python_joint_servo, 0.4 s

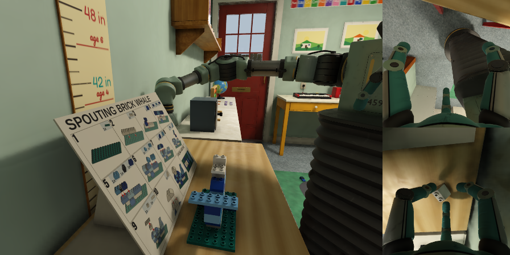R joints 96 55 -118 60 -99 84 -131, 547 -520 29, 0 0 -100, 31 -95 0, 46, tips 0 -31 147, 27 16 147, -26 15 146. L joints 106 31 -71 125 -110 130 -32, 346 114 276, 0 0 -100, 10 -100 0, 142, tips 0 82 147, 71 -41 147, -71 -41 147. Torso joints 274. Base. Camera 806 230 334, -43 -86 -27, -90 44 0
right.servo_j([1.671, 0.958, -2.062, 1.044, -1.730, 1.474, -2.287])
right.gripper.move(0.046)
right.move_thumb(0.000, -0.031, 0.147)
right.move_index(0.027, 0.016, 0.147)
right.move_middle(-0.026, 0.015, 0.146)
left.servo_j([1.843, 0.541, -1.239, 2.177, -1.927, 2.273, -0.565])
left.gripper.move(0.142)
left.move_thumb(0.000, 0.082, 0.147)
left.move_index(0.071, -0.041, 0.147)
left.move_middle(-0.071, -0.041, 0.147)
torso.move(0.274)
base.move(0.000, 0.000, 0.000)

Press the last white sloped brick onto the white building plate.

right.servo_j([1.652, 0.956, -2.056, 1.035, -1.724, 1.458, -2.286])
right.gripper.move(0.045)
right.move_thumb(0.000, -0.028, 0.147)
right.move_index(0.025, 0.015, 0.147)
right.move_middle(-0.025, 0.014, 0.146)
